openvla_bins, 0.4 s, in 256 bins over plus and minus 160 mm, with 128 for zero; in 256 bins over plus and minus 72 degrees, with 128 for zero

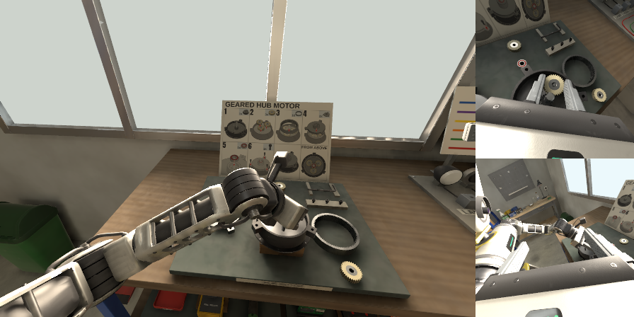R 255 -9 160, -93 1 36, 33 -36 87, 110. L 133 121 452, 58 33 74, 63 40 -67, 37. Base. Camera 442, 0 -86 -51

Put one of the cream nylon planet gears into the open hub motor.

128 128 128 128 128 128 255 128 133 131 128 129 128 120 128 128 128
